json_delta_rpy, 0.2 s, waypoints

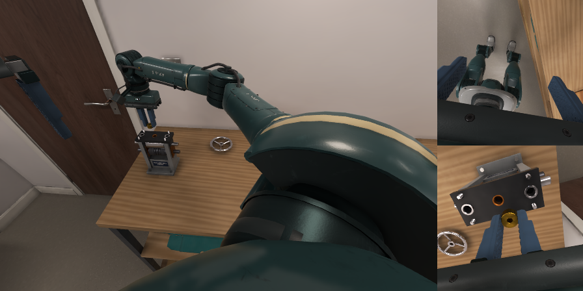R 596 -343 222, -1 1 -100, 88 48 0, 21. L 351 -32 445, 0 0 -100, 0 -100 0, 110. Base. Head -54 41. Camera 79 -68 572, 44 -61 -66, -81 -58 0

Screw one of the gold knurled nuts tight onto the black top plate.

{"right": {"position": {"x": 31.9, "y": 14.3, "z": -6.1}, "rotation": {"roll": -0.1, "pitch": -0.7, "yaw": 2.5}, "grip": 0.07}, "left": {"position": {"x": -0.3, "y": -0.2, "z": -0.2}}, "base": {"forward": -0.5, "left": -0.3, "turn_left": 0.0}}
